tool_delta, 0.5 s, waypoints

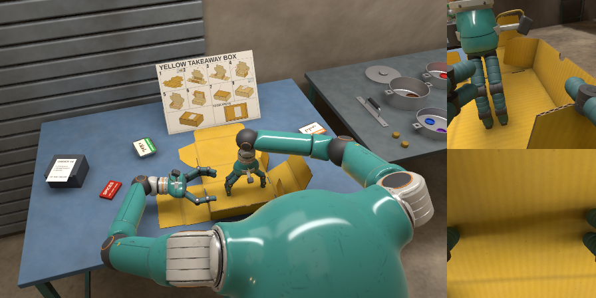R 51 1011 886, -1 100 0, -98 -1 -20, 113, tips 0 -65 145, 12 64 147, -12 65 146. L -66 925 822, 100 5 2, 1 17 -99, 79, tips 0 48 145, 12 -48 147, -12 -48 147. Base. Camera 1029, -2 68 74, 100 3 0

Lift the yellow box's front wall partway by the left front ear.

R502499514500501500485t500506502i500501500m500499500 L482474495500499501497t500497500i500500500m500500500 B500500500
